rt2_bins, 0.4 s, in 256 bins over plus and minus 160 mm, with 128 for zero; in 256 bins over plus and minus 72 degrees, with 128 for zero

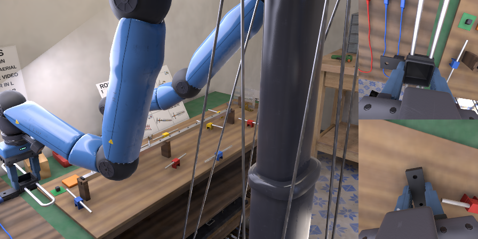R 568 0 30, 0 0 -100, 43 -90 0, 27. L 461 367 169, 5 2 -100, 1 -100 -2, 49. Base. Camera -424 632 666, 66 -65 -38, -72 -70 -4

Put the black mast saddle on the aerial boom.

0 128 128 169 128 128 128 254 129 75 130 127 124 128 147 128 128 128
